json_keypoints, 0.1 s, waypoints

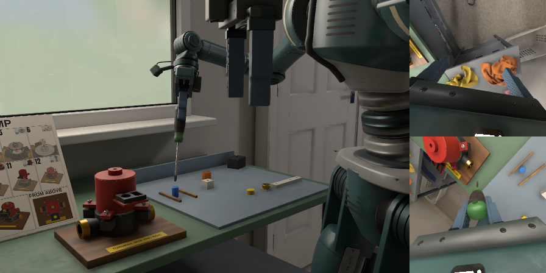R 377 -327 259, 11 36 -92, -6 -93 -37, 31. L 345 282 365, 0 0 -100, 0 100 0, 110. Base. Camera 451 739 393, -12 -98 -17, -99 13 0
{"right": {"points": [363.2, -370.4, 370.3, 378.5, -303.1, 268.9, 375.5, -350.3, 249.9]}, "left": {"points": [345.0, 282.1, 484.8, 345.1, 347.2, 364.9, 345.1, 217.2, 364.8]}, "base": [0.0, 0.0, 0.000]}

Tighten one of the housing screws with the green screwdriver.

{"right": {"points": [396.0, -346.4, 376.1, 405.0, -288.8, 269.2, 405.9, -328.5, 256.1]}, "left": {"points": [345.2, 282.4, 484.4, 345.1, 347.4, 364.4, 345.2, 217.4, 364.4]}, "base": [0.2, -0.3, 0.000]}
